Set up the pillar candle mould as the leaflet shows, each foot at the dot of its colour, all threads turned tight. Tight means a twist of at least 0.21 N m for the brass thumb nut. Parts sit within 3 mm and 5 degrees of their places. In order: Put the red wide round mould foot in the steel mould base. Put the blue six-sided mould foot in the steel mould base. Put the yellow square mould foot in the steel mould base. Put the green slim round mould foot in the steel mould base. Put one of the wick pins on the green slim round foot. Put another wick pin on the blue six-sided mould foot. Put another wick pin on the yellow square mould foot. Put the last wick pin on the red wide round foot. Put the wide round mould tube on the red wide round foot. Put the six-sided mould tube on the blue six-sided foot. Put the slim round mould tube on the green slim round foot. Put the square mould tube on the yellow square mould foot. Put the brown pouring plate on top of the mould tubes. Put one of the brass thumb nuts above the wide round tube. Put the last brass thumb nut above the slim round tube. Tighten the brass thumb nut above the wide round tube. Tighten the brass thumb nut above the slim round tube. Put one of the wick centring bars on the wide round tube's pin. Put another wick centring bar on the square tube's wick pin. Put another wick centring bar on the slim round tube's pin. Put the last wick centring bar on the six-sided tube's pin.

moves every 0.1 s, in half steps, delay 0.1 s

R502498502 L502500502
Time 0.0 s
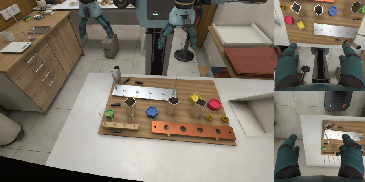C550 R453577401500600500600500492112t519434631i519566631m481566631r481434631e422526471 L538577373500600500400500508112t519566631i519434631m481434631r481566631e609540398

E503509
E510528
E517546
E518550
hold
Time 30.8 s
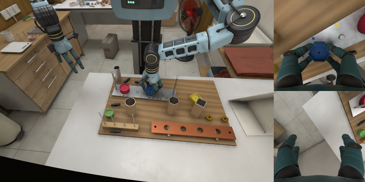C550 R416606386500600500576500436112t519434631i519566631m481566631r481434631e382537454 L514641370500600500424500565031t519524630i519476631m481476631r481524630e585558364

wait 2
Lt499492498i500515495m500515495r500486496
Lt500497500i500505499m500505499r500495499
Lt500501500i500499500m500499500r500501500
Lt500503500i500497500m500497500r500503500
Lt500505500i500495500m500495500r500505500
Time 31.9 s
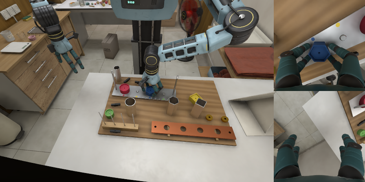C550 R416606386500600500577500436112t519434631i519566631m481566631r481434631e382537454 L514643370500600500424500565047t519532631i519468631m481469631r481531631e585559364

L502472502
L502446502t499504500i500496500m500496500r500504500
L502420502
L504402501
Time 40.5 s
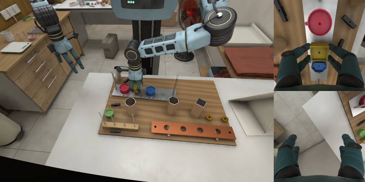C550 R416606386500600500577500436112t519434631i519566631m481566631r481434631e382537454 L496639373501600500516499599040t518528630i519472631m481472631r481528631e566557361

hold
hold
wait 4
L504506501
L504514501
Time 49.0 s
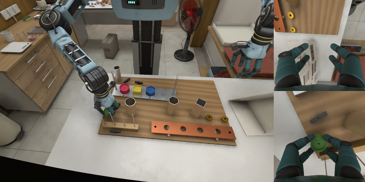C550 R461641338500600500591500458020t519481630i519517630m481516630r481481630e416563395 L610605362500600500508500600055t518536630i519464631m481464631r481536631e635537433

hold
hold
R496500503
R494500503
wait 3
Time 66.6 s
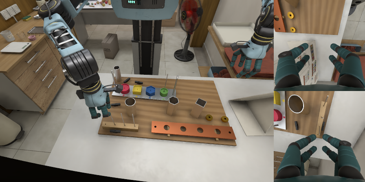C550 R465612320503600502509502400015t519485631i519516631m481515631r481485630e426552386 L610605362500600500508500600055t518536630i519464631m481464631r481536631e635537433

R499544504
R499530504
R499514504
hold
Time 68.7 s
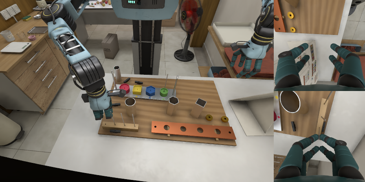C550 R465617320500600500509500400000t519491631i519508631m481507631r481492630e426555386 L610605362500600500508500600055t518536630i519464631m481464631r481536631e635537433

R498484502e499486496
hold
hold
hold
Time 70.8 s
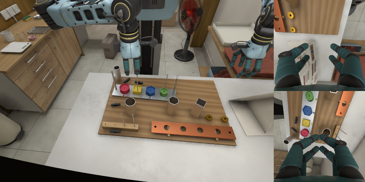C550 R495591353499600499509499400000t519491631i519508631m481507630r481492630e426547384 L610605362500600500508500600055t518536630i519464631m481464631r481536631e635537433

R570556583e541526493
R549574560e533538500
R526578534e517538505
R511564518502500498500e507532507
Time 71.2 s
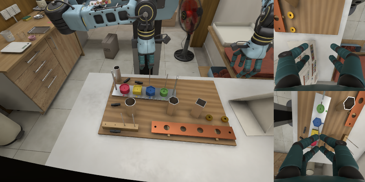C550 R508599367499600499509499400000t519491631i519508631m481507630r481492630e433552383 L610605362500600500508500600055t518536630i519464631m481464631r481536631e635537433

R501540508
hold
R498504502
R498500502
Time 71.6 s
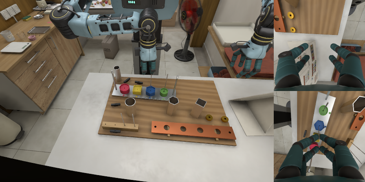C550 R509608369500600500509500400000t519491631i519508631m481507630r481492630e434556384 L610605362500600500508500600055t518536630i519464631m481464631r481536631e635537433

hold
R498500502
R498506502498500498500
R498512502494500499500
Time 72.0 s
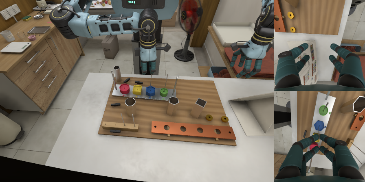C550 R509608369500600500509500400000t519491631i519508631m481507630r481492630e434556384 L610605362500600500508500600055t518536630i519464631m481464631r481536631e635537433

R498516502
R498518502
R498522502
R498522502
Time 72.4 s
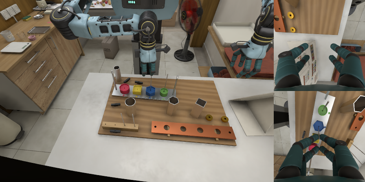C550 R509611369501600497509497400000t519491631i519508631m481507630r481492630e434557384 L610605362500600500508500600055t518536630i519464631m481464631r481536631e635537433

R498516502
hold
hold
hold
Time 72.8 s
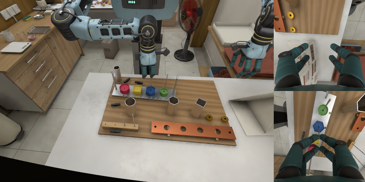C550 R509614369501600497509497400000t519491631i519508631m481507630r481492630e434558385 L610605362500600500508500600055t518536630i519464631m481464631r481536631e635537433

Rt500501500i500497499
R498498502i500499500
Rt500499500i500501500m500501500r500499500
Rt500497500i500503500m500504500r500496500
R498498502t500495500i500505500m500506500r500494500
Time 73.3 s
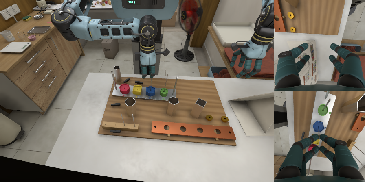C550 R509614369501600497509497400002t519491631i519509632m481508631r481492630e434558385 L610605362500600500508500600055t518536630i519464631m481464631r481536631e635537433

Rt500494499i500508499m500506500r500494500
Rt500496500i500506500m500505501
Rr500497501
Ri500501500
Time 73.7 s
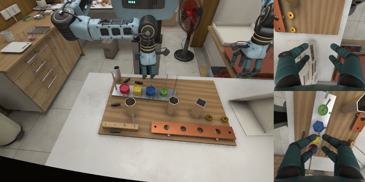C550 R509614369501600497509497400015t519485631i519515631m481514631r481486630e434558385 L610605362500600500508500600055t518536630i519464631m481464631r481536631e635537433

R498494502m500501500
R498472500
R493452493
R471452461
R448470426502500500500
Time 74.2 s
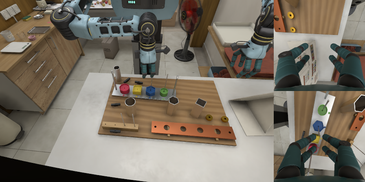C550 R509610368501600497509497400015t519484631i519515631m481515631r481485631e433557384 L610605362500600500508500600055t518536630i519464631m481464631r481536631e635537433

R429488397
R423496386504500497500
R420500384e480480502 L498498502
R420500384502500498500
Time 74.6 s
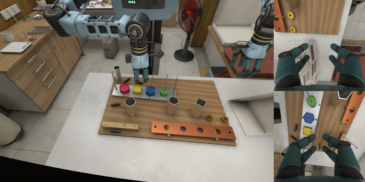C550 R499606353501600499509499400015t519484631i519515631m481515631r481484631e428554385 L610605362500600500508500600055t518536630i519464631m481464631r481536631e635537433

R420500384502500500500
R421500386
R426500391500500500500
R431502401500500500500
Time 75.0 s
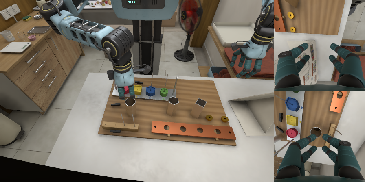C550 R486606333502600502509502400015t519484631i519516631m481515631r481484631e428551384 L610605362500600500508500600055t518536630i519464631m481464631r481536631e635537433

R451514430
R471526461
R487524486
R495514497
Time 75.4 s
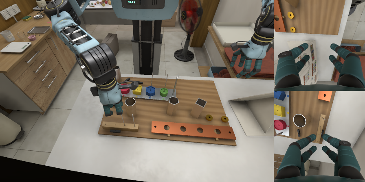C550 R476608319503600503509503400015t519484631i519516631m481515631r481484631e434550382 L610605362500600500508500600055t518536630i519464631m481464631r481536631e635537433

hold
hold
hold
R498516502500500498500
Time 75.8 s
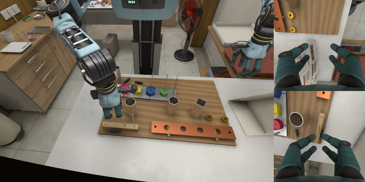C550 R476610318502600502509502400015t519484631i519516631m481515631r481484631e434551382 L610605362500600500508500600055t518536630i519464631m481464631r481536631e635537433

R498534502
R498546502
R499546504
R499530504
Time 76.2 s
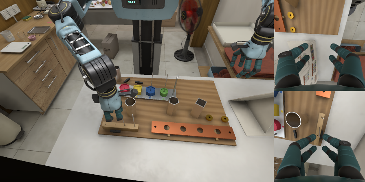C550 R476616318503600502509502400015t519484631i519516631m481515631r481484631e435553383 L610605362500600500508500600055t518536630i519464631m481464631r481536631e635537433

R499516504
hold
Rt500506500i500494500m500495500r500506500
R498498502
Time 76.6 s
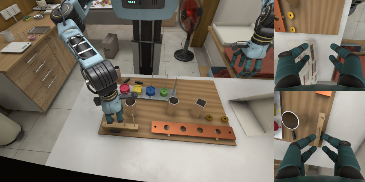C550 R476619318503600502509502400015t519485631i519515631m481515631r481485631e436555383 L610605362500600500508500600055t518536630i519464631m481464631r481536631e635537433

Rt500506500m500495500r500506500
Rt500506500i500494500m500495500r500506500
Rt500506500i500494500m500495500r500506500
Rt500503500i500497500m500495500
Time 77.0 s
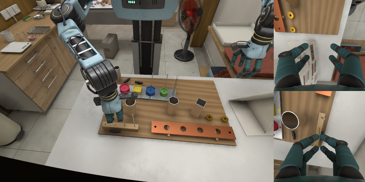C550 R476619318503600502509502400001t519492632i519509632m481509631r481492631e436555383 L610605362500600500508500600055t518536630i519464631m481464631r481536631e635537433

Rt500502498i500497498m500499499r500502499
Rt500502498
hold
R501496506496500503500i500497499
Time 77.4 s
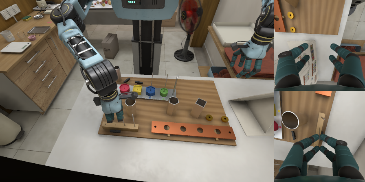C550 R476619318503600502509502400000t519493631i519509631m481508631r481494631e436555383 L610605362500600500508500600055t518536630i519464631m481464631r481536631e635537433

R503492508495500505500
R503486508495500505500e495488497
R501480506
R499476504
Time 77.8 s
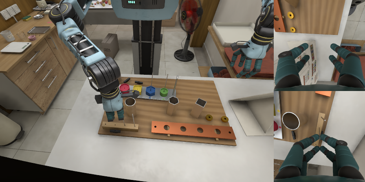C550 R477618319500600500509500400000t519493631i519509632m481508631r481494631e435554383 L610605362500600500508500600055t518536630i519464631m481464631r481536631e635537433

R498478502
R498484502
R498492502
hold
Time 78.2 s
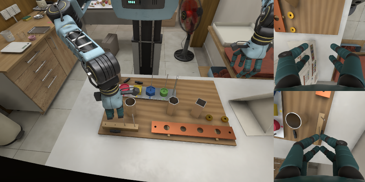C550 R477615319500600500509500400000t519493631i519509632m481508631r481494631e434552383 L610605362500600500508500600055t518536630i519464631m481464631r481536631e635537433

hold
Rt500501500i500497499m500499500
Ri500499500
Rt500499500i500501500m500501500r500499500
Rt500497500i500504500m500503500r500496500
Rt500495500i500506500m500506500r500494500
Rt500493499i500506499m500506500r500492500
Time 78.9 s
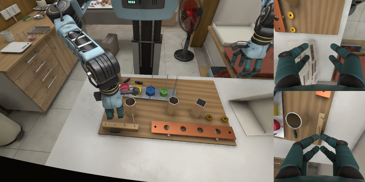C550 R477614319500600500509500400005t519491631i519511632m481510631r481492631e434552383 L610605362500600500508500600055t518536630i519464631m481464631r481536631e635537433

hold
Ri500502499
R498498502t500499500r500498500
R498490502
